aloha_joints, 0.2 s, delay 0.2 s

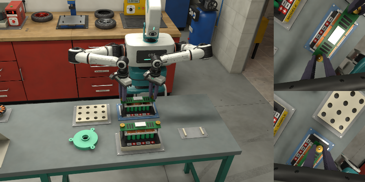R joints 112 57 -98 127 -74 91 -48, 344 -213 119, 0 0 -100, -89 -46 0, 24. L joints 114 11 -100 107 112 -79 46, 344 -16 117, 0 0 -100, -72 -70 0, 25. Torso joints 337. Base. Camera 1621 -344 1094, -80 14 -58, 14 99 4
[1.993, 0.193, -1.738, 1.860, 1.947, -1.382, 0.797, 0.19, 1.954, 0.989, -1.716, 2.225, -1.294, 1.582, -0.830, 0.19, 0.337, 0.000, 0.000, 0.000]

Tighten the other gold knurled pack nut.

[1.903, 0.208, -1.653, 1.863, 1.879, -1.465, -0.019, 0.13, 2.001, 0.982, -1.772, 2.220, -1.279, 1.556, 0.003, 0.12, 0.337, 0.000, 0.000, 0.000]
